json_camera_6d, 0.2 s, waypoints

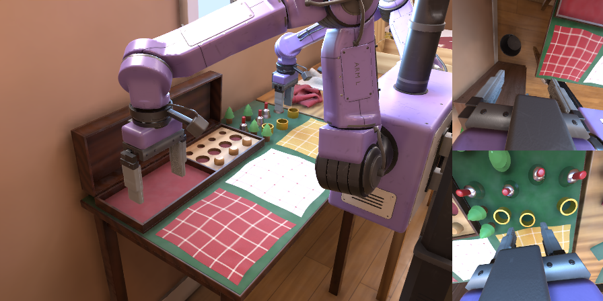R 203 -161 1461, 0 86 51, 61 -40 69, 53. L -122 55 741, -1 86 51, 61 -40 69, 94. Base. Camera 692, 0 -86 -51
{"right": {"position": [0.203, -0.161, 1.461], "rotation": [-0.794, -0.309, 0.523, 0.607, -0.401, 0.686], "gripper": 0.053}, "left": {"position": [-0.122, 0.055, 0.741], "rotation": [-0.794, -0.313, 0.522, 0.608, -0.401, 0.685], "gripper": 0.094}, "base": [0.000, 0.000, 0.000]}

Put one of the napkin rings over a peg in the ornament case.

{"right": {"position": [0.202, -0.156, 1.465], "rotation": [-0.794, -0.312, 0.522, 0.608, -0.401, 0.686], "gripper": 0.053}, "left": {"position": [-0.122, 0.055, 0.741], "rotation": [-0.794, -0.313, 0.522, 0.608, -0.400, 0.685], "gripper": 0.094}, "base": [0.000, 0.000, 0.000]}
